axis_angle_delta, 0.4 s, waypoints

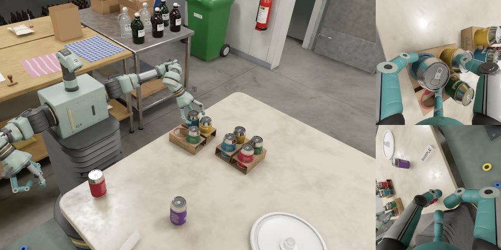R 475 -379 1154, 55 31 -77, -68 -37 -63, 10, tips 0 1 147, 17 10 108, -16 10 108. L 463 441 1030, 51 28 -81, 71 40 58, 86, tips 0 48 147, 46 -26 146, -46 -26 146. Base. Camera 1303 -559 2012, -52 58 -63, 72 69 5

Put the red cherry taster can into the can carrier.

right position: 0.0 0.0 0.0; rotation: 0.99 0.12 0.02 0.1; thumb: 0.0 0.1 0.0; index: 0.0 0.0 0.0; middle: 0.0 0.0 0.0
left position: -3.9 -3.7 7.2; rotation: -0.04 0.12 -0.99 1.7; gripper: 9.3; thumb: 0.0 0.7 0.0; index: 0.2 -0.2 0.0; middle: -0.1 -0.2 0.0
base: 0.0 0.0 0.0
